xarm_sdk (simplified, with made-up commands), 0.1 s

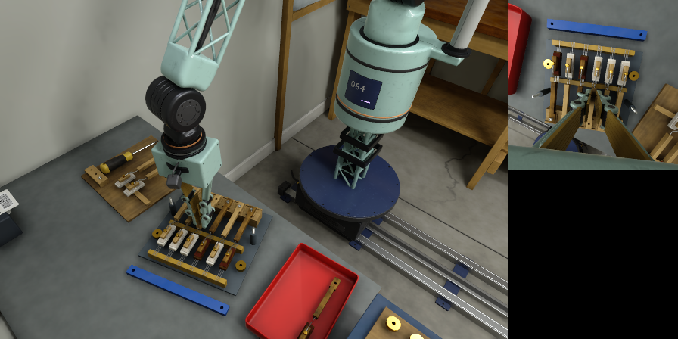R 893 -26 66, -1 5 -100, 33 -94 -5, 10. Base. Camera 1207 422 785, -53 -46 -72, -66 75 1
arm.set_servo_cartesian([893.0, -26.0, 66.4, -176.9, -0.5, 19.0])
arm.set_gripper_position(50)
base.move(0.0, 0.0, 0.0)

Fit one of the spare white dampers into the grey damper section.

arm.set_servo_cartesian([891.7, -24.5, 65.4, -180.1, -0.7, 19.0])
arm.set_gripper_position(2)
